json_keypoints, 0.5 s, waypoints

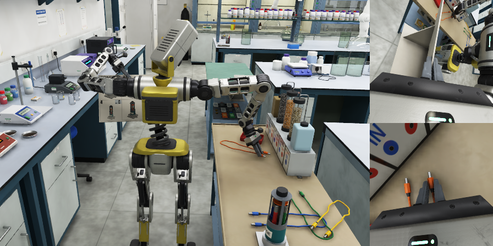R 94 -564 27, -32 -47 -83, -82 57 -1, 14. L 415 258 378, -25 -70 -67, -86 -15 48, 3. Base. Camera -1538 -181 886, 92 3 -38, 5 -100 2
{"right": {"points": [132.6, -507.9, 126.2, 108.3, -573.4, 27.1, 80.7, -554.2, 26.9]}, "left": {"points": [445.3, 341.9, 458.0, 405.0, 256.4, 383.1, 424.6, 259.8, 372.1]}, "base": [0.0, 0.0, 0.000]}

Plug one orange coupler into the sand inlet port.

{"right": {"points": [91.5, -518.2, 181.1, 103.1, -590.0, 85.0, 83.6, -586.5, 82.2]}, "left": {"points": [445.2, 342.9, 458.4, 405.7, 257.4, 383.3, 423.0, 260.3, 373.6]}, "base": [-0.6, 0.0, 0.000]}
